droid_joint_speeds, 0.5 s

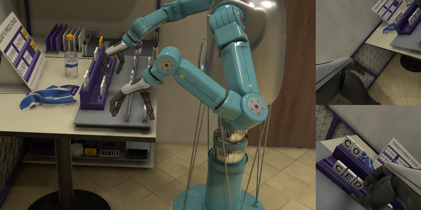R joints 72 21 -86 98 30 -73 72, 530 -26 897, 4 1 -100, 98 17 5, 23, tips 15 28 124, 24 66 126, 6 66 125. L joints -24 39 54 134 63 -87 -1, 304 465 974, 0 0 -100, -100 0 0, 96, tips 15 12 123, 21 -106 124, 4 -106 125. Torso joints 324. Base. Camera 1 1589 1599, 18 -87 -45, -97 -22 4

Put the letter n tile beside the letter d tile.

[-0.13, 0.33, -0.11, 0.58, -0.21, -0.12, 0.19, 0.76, 0.000, 0.000, 0.000, 0.000, 0.000, 0.000, 0.000, 0.000, 0.000, 0.00, 0.00, 0.00, 0.00, 0.00, 0.00, 0.00, 0.00, 0.000, 0.000, 0.000, 0.000, 0.000, 0.000, 0.000, 0.000, 0.000, -0.001, 0.000, 0.000, 0.000]
